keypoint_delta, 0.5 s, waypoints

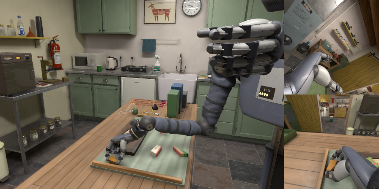R -124 501 753, -28 81 -51, -89 -2 46, 23, tips 15 20 124, 15 73 126, 6 43 70, -10 40 62, -21 40 56. L 105 -12 312, -99 1 13, 13 -12 98, 96, tips 15 12 123, 21 -106 124, 4 -106 125, -13 -107 122, -28 -104 102. Base. Camera 1358, 0 26 97, 100 -1 0

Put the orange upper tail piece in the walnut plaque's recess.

R512455522475501510504501501t500512498i501487498m500500495r500501495l500500497 L500500500 B500500500
